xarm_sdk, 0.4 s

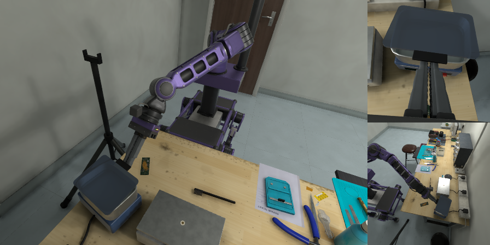R 808 -38 123, 68 -11 -73, -17 -99 -1, 3. Camera 1103 224 572, -75 -26 -61, -39 92 8
arm.set_servo_cartesian([807.8, -38.4, 122.7, -179.0, -43.3, -10.6])
arm.set_gripper_position(28)

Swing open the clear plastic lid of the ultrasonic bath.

arm.set_servo_cartesian([844.3, -47.4, 187.1, -179.4, -52.6, -12.1])
arm.set_gripper_position(67)
